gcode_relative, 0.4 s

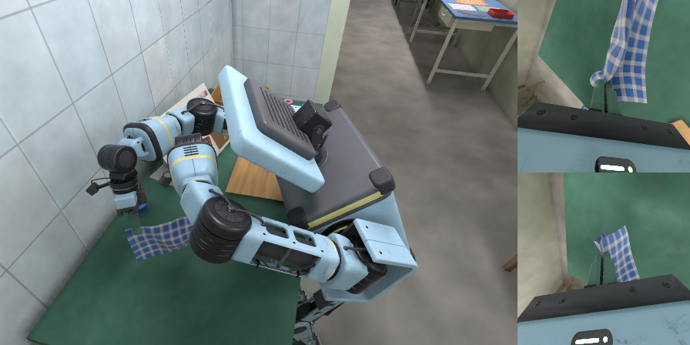R 595 9 222, -5 38 -92, 10 -92 -39, 2. L 417 -12 221, -4 37 -93, 12 -92 -37, 2. Base. Camera 371 554 912, -15 -71 -68, -98 18 3

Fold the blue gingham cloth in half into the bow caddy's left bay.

T1 G91 G1 X-0.7 Y0.2 Z0.0 A0.1 B0.0 C0.8 S0.0
T2 G91 G1 X-0.3 Y-1.2 Z0.1 A0.2 B0.0 C0.5 S0.0
